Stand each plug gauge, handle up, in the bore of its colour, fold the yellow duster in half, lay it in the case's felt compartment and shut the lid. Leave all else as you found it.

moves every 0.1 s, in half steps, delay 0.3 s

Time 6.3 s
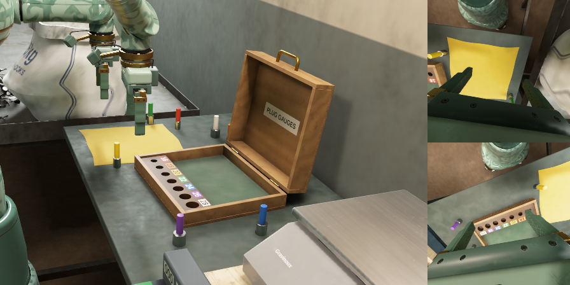C523 R466609528499600500471500596110e455514468 L432619611499600500471500596110e363556592

hold
Le495500522
Le488500555
Le486498577
Le490492586
Le498484587
Le504478587
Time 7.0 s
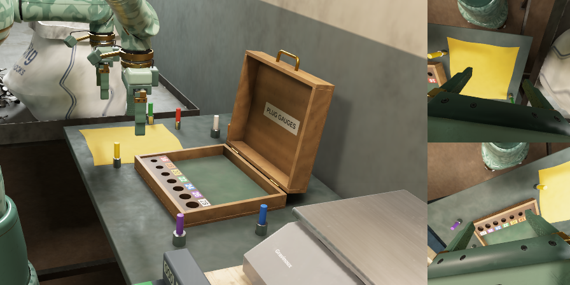C523 R466609528499600500471500596110e455514468 L432619611499600501471499596110e362556598

Le511472584
L498500500e515468581
Le521464576
L498498500e528460569
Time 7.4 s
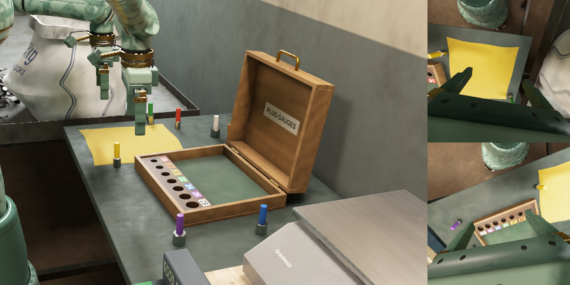C523 R466609528499600500471500596110e455514468 L432619611500600501471499596110e362552620

L498498500e531456564
Le535454557
Le539452549
Le542452542
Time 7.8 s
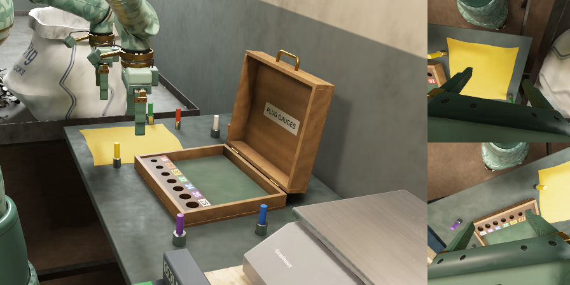C523 R466609529499600500471500596110e455515468 L432619611500600501471499596110e368543635

Le544452536
Le545452530
L498498502e544452524
Le546454516
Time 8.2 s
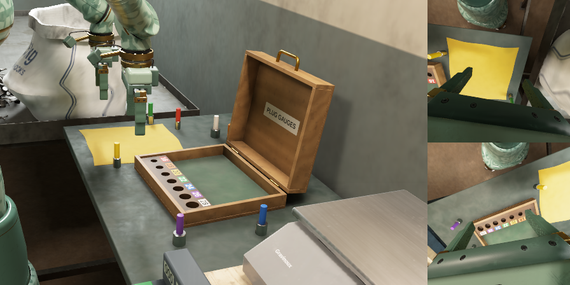C523 R466609529499600500471500596110e455515468 L432619611500600500471500596110e377533645

Le549454510
L500500502e550454506
Le551452501
Le552452495
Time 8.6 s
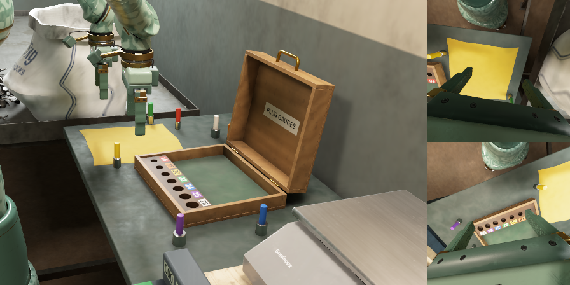C523 R466609529499600500471500596110e455514468 L432619611500600500471500596110e387522649

L498498502e540464492
L498498502502500502500
R498498500
hold
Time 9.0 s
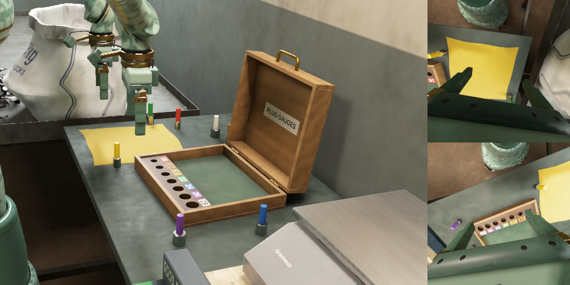C523 R466609529499600500471500596110e455514468 L432619611500600500471500596110e395515649

hold
hold
B503494504
B509482511
B515468518
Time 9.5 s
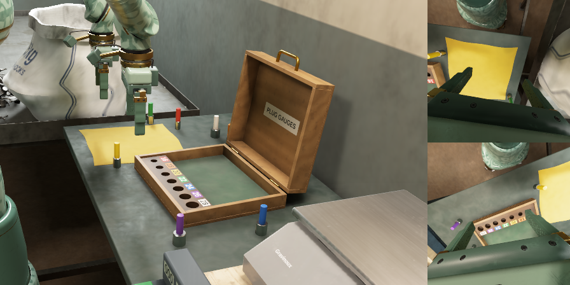C523 R466609528499600500471500596110e455514468 L432619612499600500471499596110e397512648

B520458524
B523453528
B524451529
B522454528
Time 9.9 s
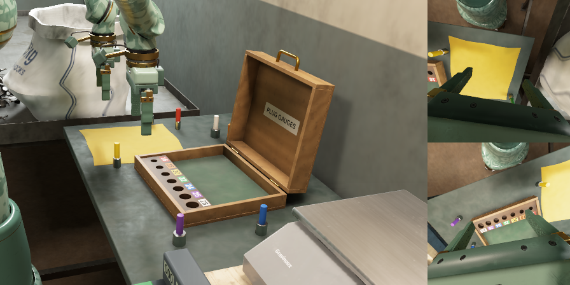C523 R473609525500600500467500594110e468514463 L436619607499600500467500594110e401512639

B519461524
B514471517
B507484509
L495500502
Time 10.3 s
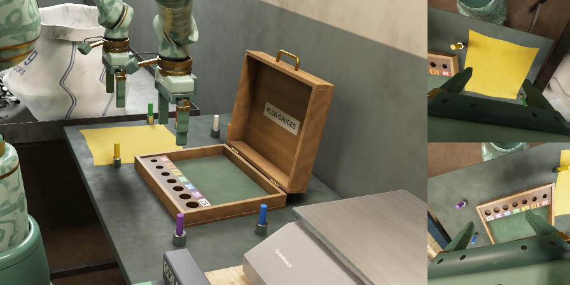C523 R488609518499600500460499592110e484514457 L445619596499600500460499592110e406512629

hold
hold
hold
hold
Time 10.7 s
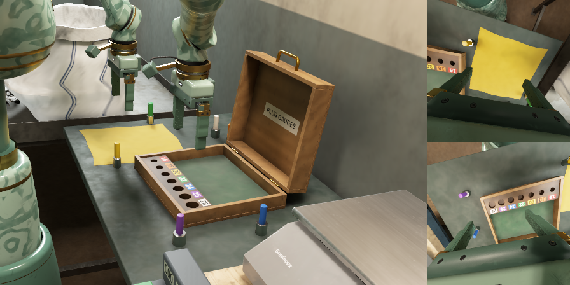C523 R495609515499600500457499590110e493514454 L449619592499600500457499590110e409512623

hold
hold
hold
hold
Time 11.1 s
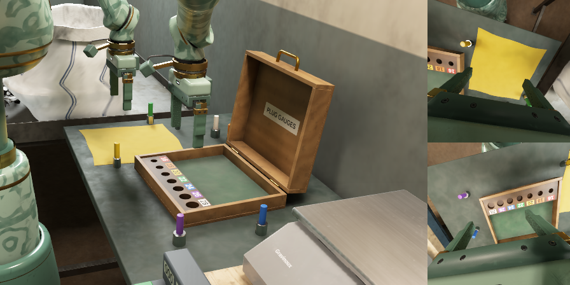C523 R495609515499600500457500590110e493514454 L448619592499600500457499590110e409512623

hold
hold
hold
Re503502497 Le499502504
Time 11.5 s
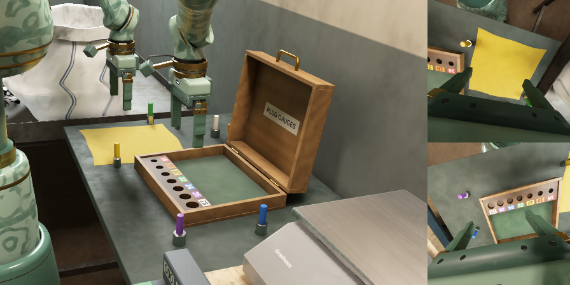C523 R494609515499600500457500590110e493514454 L448619592499600500457499590110e408512623

Re506506496 L498498499e497504507
R500498500e507508494 Le496506509
Re507508494 Le496506509
Re509508493 Le498508510
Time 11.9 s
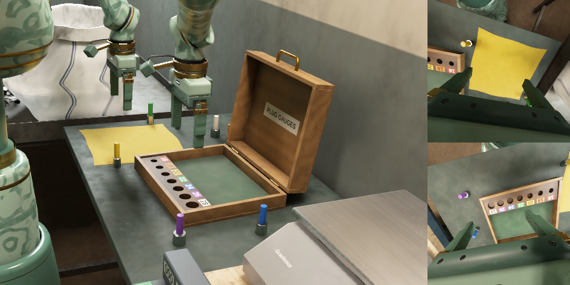C523 R494609515499600500457500590110e493515454 L448619592499600500457499590110e408513624

Re509510493 L500498500e498510512
R498498499e510514491 Le495512513
Re510514491 Le495512513
Re510514491 Le495514513
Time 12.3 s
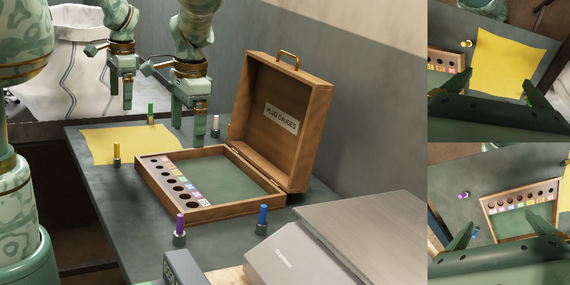C523 R494609516500600500457500590110e495516453 L448619592499600500457499590110e408514626

Re512514492 Le495514513
Re512516492 L498498499e495516513
Re510518491 Le495516513
Re509518493 Le495516513
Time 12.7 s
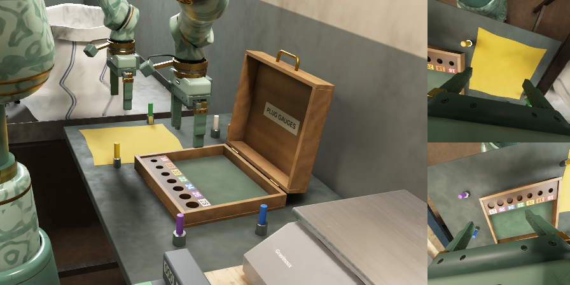C523 R494609515499600500457500590110e497520451 L448619592499600500457499590110e407518629

Re509516493 Le496516511
Re508516495 Le496516511
Re508516495 Le496516511
Re508516495 Le496518511
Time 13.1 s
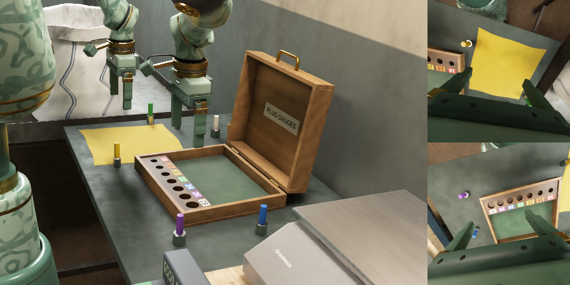C523 R494609515500600500457500590110e499524449 L448619592499600500457499590110e405522632

Re508518495 Le496518509
Re508518495 Le496516509
Re508518495 Le496516509
Re508518495 Le496518509
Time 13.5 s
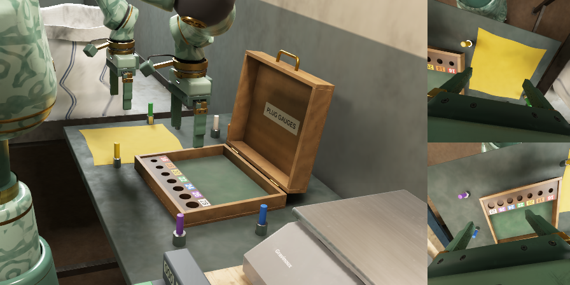C523 R494609515500600500457500590110e501528448 L448619592499600500457500590110e404525635

R498500499e508518495 L498502499e496518509
Re508518496 Le497518507
Re508518496 Le497518507
Re507514498 L500500500e498514506
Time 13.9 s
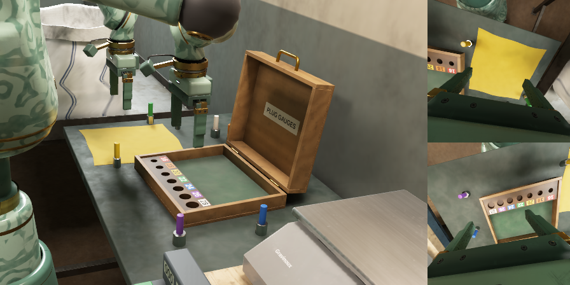C523 R494609515500600500457500590110e503532446 L448619592499600500457500590110e403529637

Re505510498 Le499510504
Re503508499 Le499508502
R498502499e503508499 Le499508502
hold
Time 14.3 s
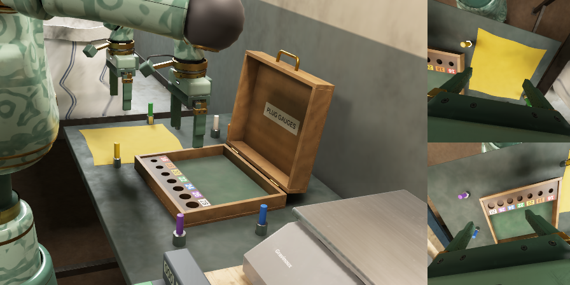C523 R494608515500600500457500590110e504535446 L448619592499600500457500590110e403532638

hold
hold
L498502499
hold
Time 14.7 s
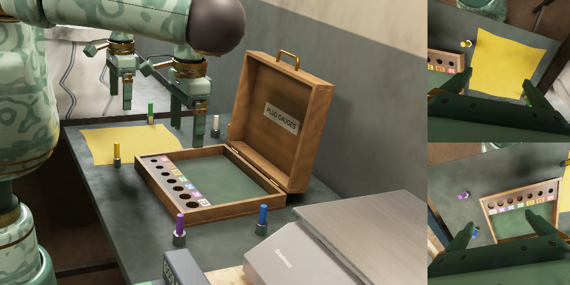C523 R494609515499600500457500590110e505536446 L448619592499600500457499590110e402533639

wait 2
R500512478 L507506526503490499500
R499526457501500498460 L514512552506482496460
R502540439501498496460 L517514564509474493460
R502546426501498496460 L517512568512468492460
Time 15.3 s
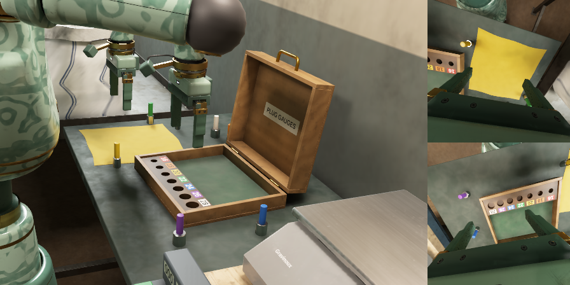C523 R494609515499600500457500590110e504537444 L448619593499600500456499590110e402533639

R501550417501500496470 L518512566512464490469
R501552417501500496500 L517512562511464489500
R501554423501498496500 L516512559510466491500
R500552432501498496500 L514512559512466492500
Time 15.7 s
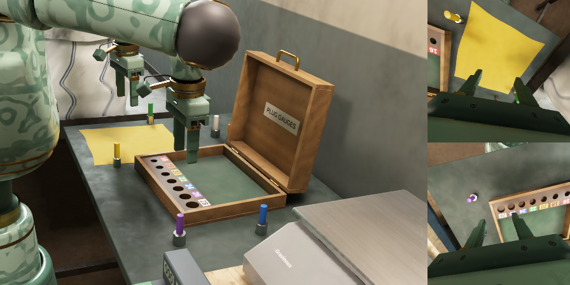C523 R495618501502600501456500590041e500540430 L452622608504600508438496578047e397534640

R500546449 L514510559512464490500
R501536468 L514510559512464490500
R499520485 L515512561512466492500
L517514564512466492500
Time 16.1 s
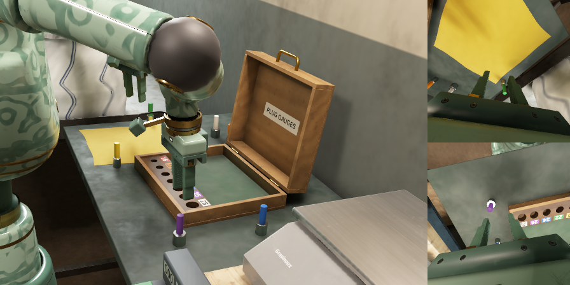C523 R495630485504600502455500590040e494543418 L456625621507598517419496558041e396536640

L518518566512466490500
L515520568512468492500
L512524558507478494500
L512526543504490495500
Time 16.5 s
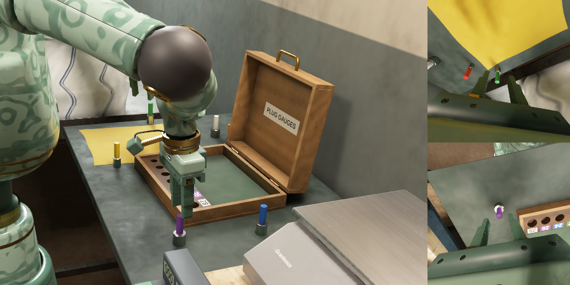C523 R495634482504600502455500589040e493544416 L459628635507596528406497534041e397538640

L507518522
hold
hold
hold
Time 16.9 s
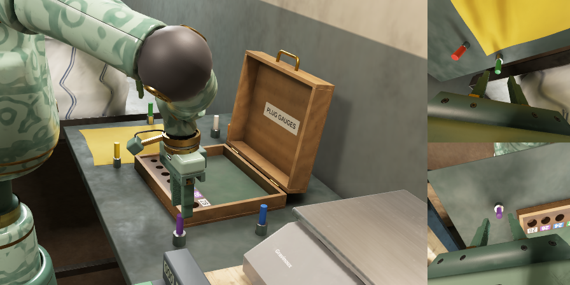C523 R495633482504600502455500589040e493544417 L462634646507594533402500520041e400541639

L500518500
L503538499500500500490e520516493
L503538499
L503526499500500500492
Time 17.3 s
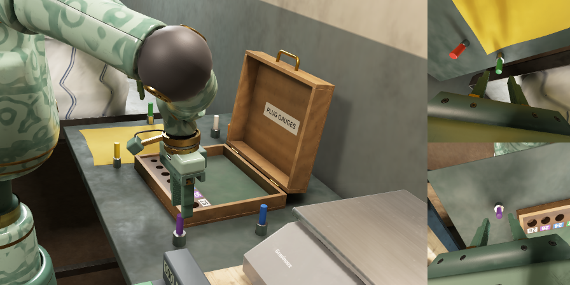C523 R495633482504600502455500590040e493544417 L462634646507594534402500521041e400541639

L501514498
L500506500500500500478
L500502500
hold
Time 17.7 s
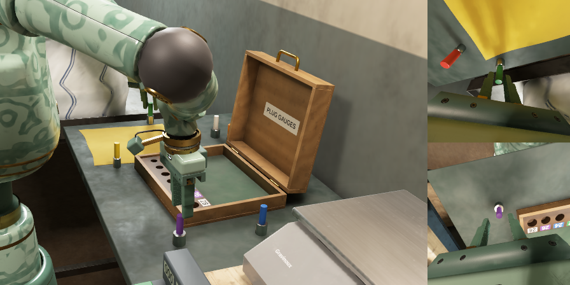C523 R495633482504600502455500590040e494545416 L463642646507594533402500520023e403545637

hold
L500498500
L501484498
L501466492
L505448474
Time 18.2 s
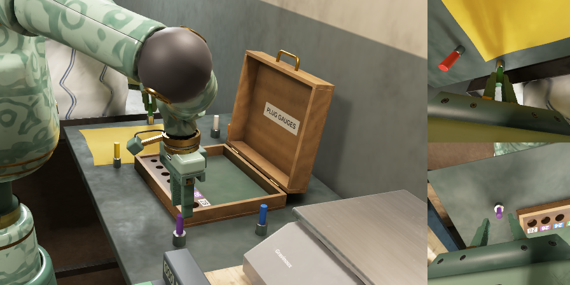C523 R495633482504600502455500589040e494545416 L463642646507594534402500520013e403545637

L510440450
L517450427499504502500
L521468410497510501500
L525484400497514503500e545488483
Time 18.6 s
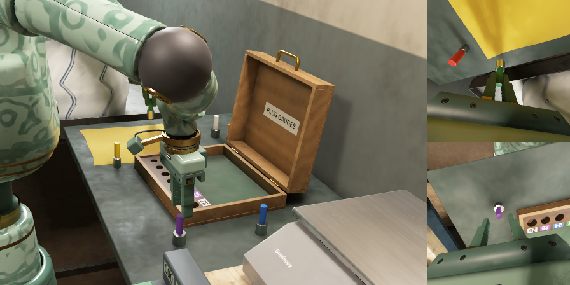C523 R495633482504600502455500589040e494545416 L463636644507594533402500521013e402542638

L524494398494516504500
L524498398494520504500
L524500398495522502500
L524500398495522502500
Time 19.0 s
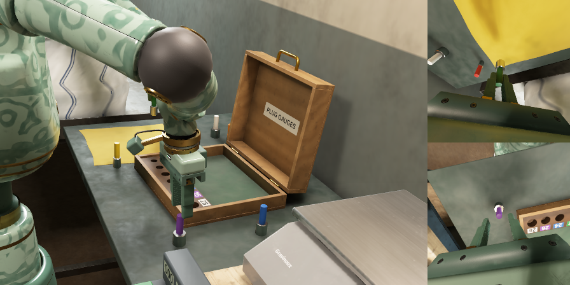C523 R495633482504600502455500590040e494545416 L469628622508595531404499529013e411538634

L524500398492522504500
L524500398492524504500
L524500398492524504500
L524498398494522504500e554504448
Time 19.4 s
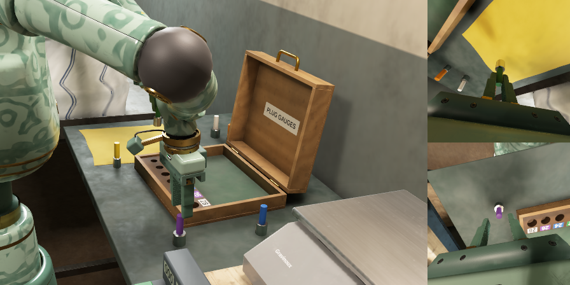C523 R495633482504600502455500589040e494545416 L474628600510596526410498544013e423540627

L525498398494522504500e553504445
L524498398492522504500e547510443
L523500400493522502500e544512440
L523500400495520502500
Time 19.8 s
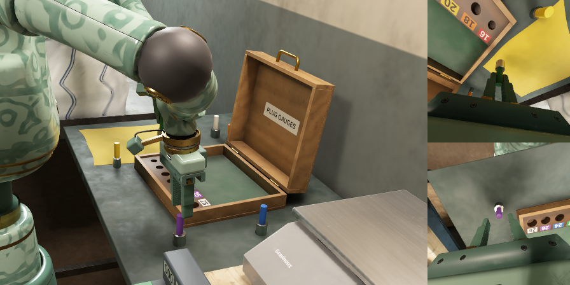C523 R495633482504600502455500589040e494545416 L480628577511598519419498559013e435542616

L521502399495518502500
L522504401495514502500
L521510410496510500500
L515518433498506499500
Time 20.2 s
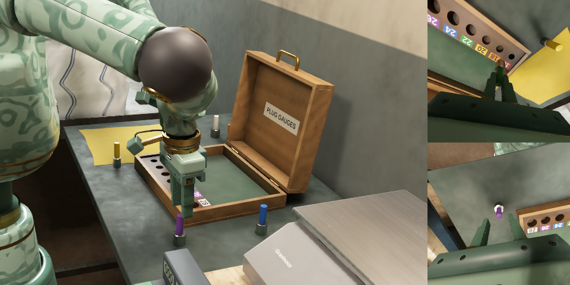C523 R495633482504600502455500590040e494545416 L485628555511599513430499571013e444545601

L511522459
L504516482
hold
hold
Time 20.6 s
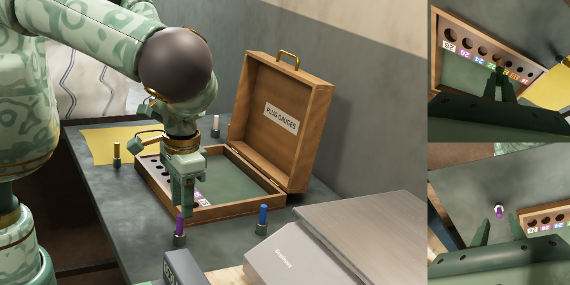C523 R495633482504600502455500590040e494545416 L489632537511599510435499576013e448550588

hold
hold
hold
R499522502 L501506503
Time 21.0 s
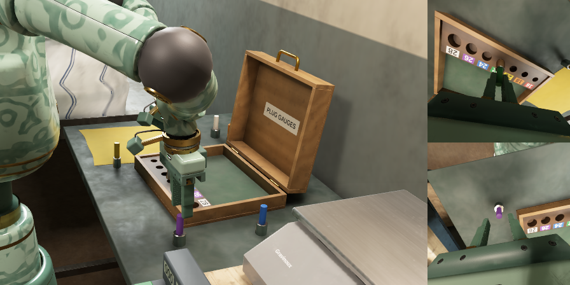C523 R495633482504600502455500589040e494545416 L489633536511599510434500576013e448550587

R499542502500500500490 L502512505497500501500
R499542502 L504510506
R499530502500500500490 L505504504501500496500
R498518499 L498502499509500488500
R498508499501500498478 L493502495515500482500
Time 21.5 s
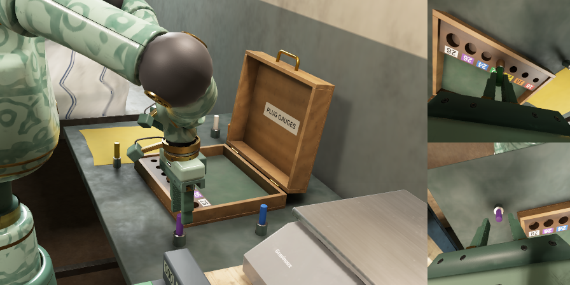C523 R495638482504600502455500589032e494547418 L490635537511599509434500575013e448551587

R500502500 L492506493516500480500
R500502500500498500500 L492510493515500484500
L493516495507500492500
R500500500500500500500 L495520496
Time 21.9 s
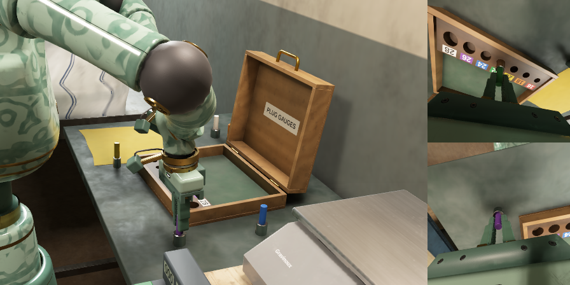C523 R495643482505600502455500589013e494550419 L489636536520597517434500576013e449551585

hold
L497504497499500502500
hold
hold
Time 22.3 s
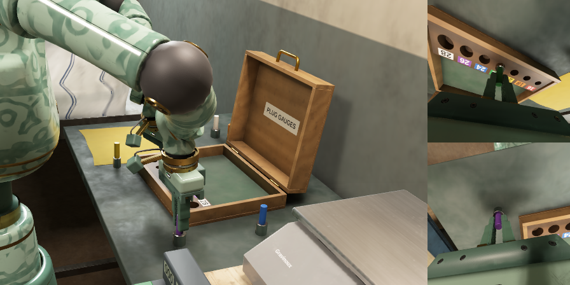C523 R495643482504600502455500589013e494549419 L488640536526594522434501575013e449554582

R500492500 L496500499497500501512
R499484502 L496498499497498501500
R500476504 L496490499
R501468509 L500478500
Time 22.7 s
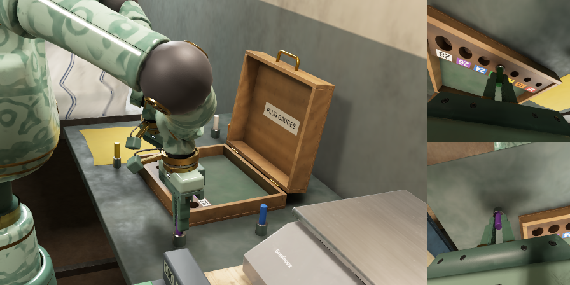C523 R495643482504600502455500589013e494549419 L488640536526594522434500575013e449554582

R500460517499500502500 L500462500
R499454525498500506500 L502452507
R501460543497500507500 L510466540501504498500
R502470558495500509500 L519488574501508498515
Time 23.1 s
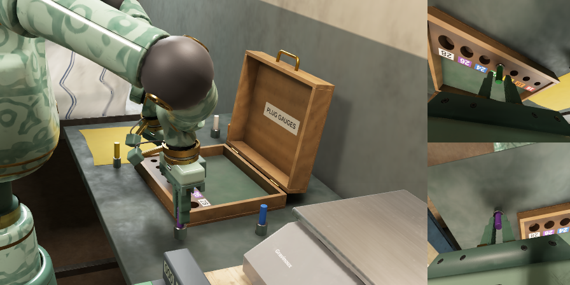C523 R495637484504600502455500589013e495546419 L488637535525594521434501575025e449551583

R502480567494500511500 L525498593503514499500
R501488571494500511500 L527498600503518497500
R501494571496500511500 L527496600502520494500e467486571
R502500569496500511500 L527496598502520494500
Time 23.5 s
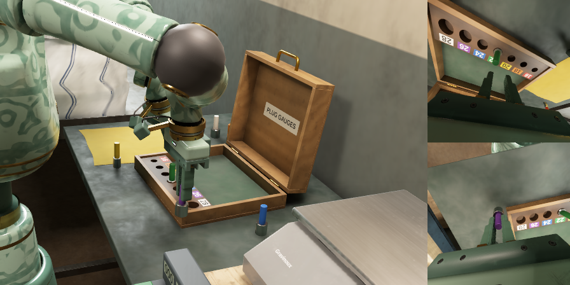C523 R496630492499600500455500589013e499545426 L491631544527594521436501577030e448547591

R503506565496500509500 L527496598504520495500
R503512559497500507500 L527496598505522493500
R501518543 L527496598503522493500
R501520526500500500500 L527496598502522494500
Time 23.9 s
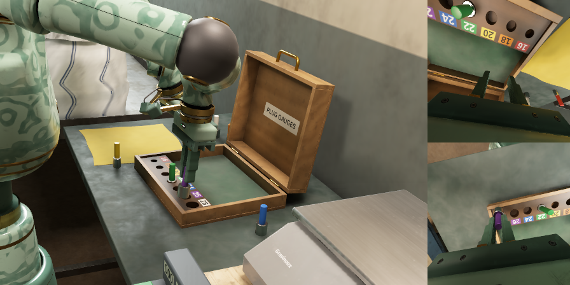C523 R496629507490599495455500589013e503546443 L497630565533593518448501586040e441545606

R500512511 L527496598502522494500e466490539
L527496598505520493500
L527496598504520495500
R500498500 L525498597502520494500
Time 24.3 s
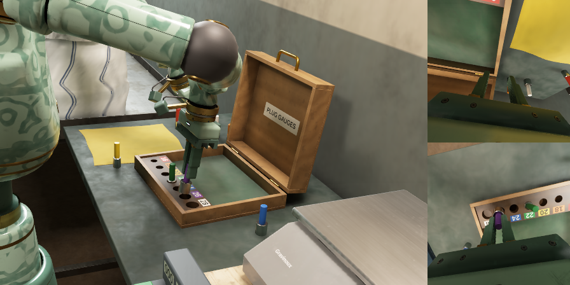C523 R497633518487599494455500589013e503550455 L504630590540590514465502594040e430543620

L526500595502516494500
L524506588501512496500
L517512568
L509516544503502499500
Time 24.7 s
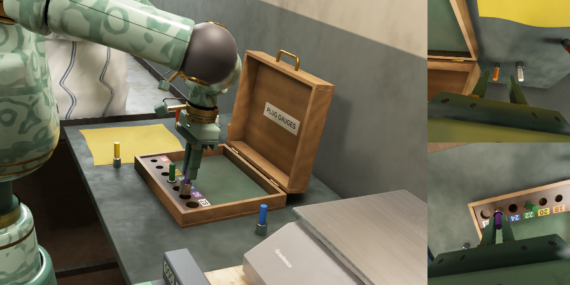C523 R497633518487599494455500589013e503550455 L509629609545589510478501598040e426543624

L505510521
hold
hold
hold
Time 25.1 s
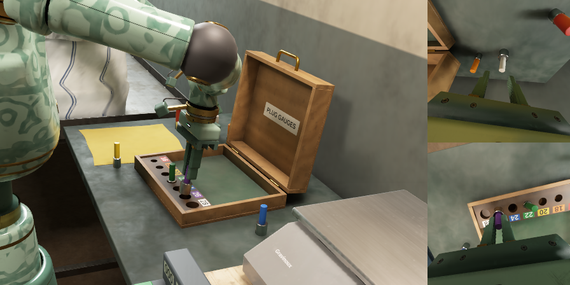C523 R497633518487599494455500589013e503550455 L513632625547588508483500599040e425547623

hold
hold
L501498498
hold
